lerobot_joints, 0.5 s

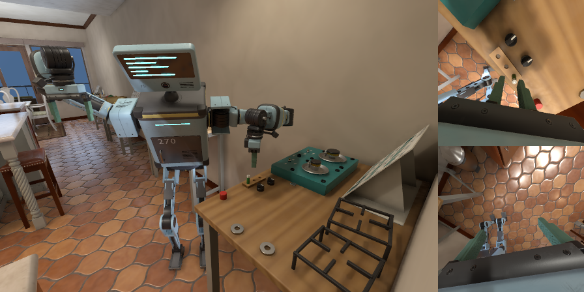R joints 7 123 57 108 -50 106 -134, 375 -325 1196, 0 0 -100, 0 -100 0, 110. L joints 101 85 -60 133 97 -100 -57, 347 375 960, 0 0 -100, 96 -28 0, 27. Torso joints 385. Base. Camera 1129 181 1343, -94 5 -35, 6 100 -2
{"right_j1.pos": 7.2, "right_j2.pos": 123.1, "right_j3.pos": 57.0, "right_j4.pos": 107.6, "right_j5.pos": -49.5, "right_j6.pos": 106.3, "right_j7.pos": -133.9, "right_grip.pos": 100, "left_j1.pos": 100.6, "left_j2.pos": 85.0, "left_j3.pos": -60.3, "left_j4.pos": 133.4, "left_j5.pos": 97.0, "left_j6.pos": -99.9, "left_j7.pos": -57.4, "left_grip.pos": 25, "t1.pos": 385.0, "forward.pos": 0.0, "left.pos": 0.0, "turn_left.pos": 0.0}

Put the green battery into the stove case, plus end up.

{"right_j1.pos": 7.2, "right_j2.pos": 123.1, "right_j3.pos": 57.0, "right_j4.pos": 107.6, "right_j5.pos": -49.5, "right_j6.pos": 106.3, "right_j7.pos": -134.0, "right_grip.pos": 100, "left_j1.pos": 96.5, "left_j2.pos": 80.5, "left_j3.pos": -62.8, "left_j4.pos": 134.7, "left_j5.pos": 91.4, "left_j6.pos": -96.4, "left_j7.pos": -52.5, "left_grip.pos": 25, "t1.pos": 385.0, "forward.pos": 0.1, "left.pos": 0.1, "turn_left.pos": 0.0}
